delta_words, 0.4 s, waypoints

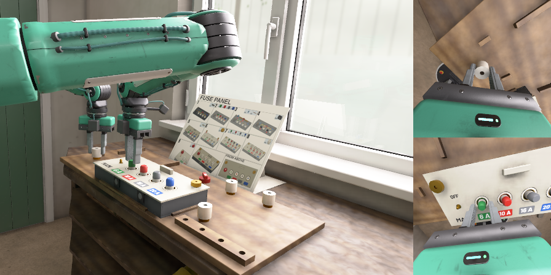R -195 268 884, 0 100 -1, 69 0 -72, 30. L -364 308 1075, 0 100 -1, 100 0 1, 32. Base. Camera 1145, 2 21 98, 100 -8 0

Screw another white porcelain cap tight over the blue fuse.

R right 41 up 16 near 10 tipaway 0 open 15 L right 29 up 69 near 30 ccw 22 close 32 B500500500
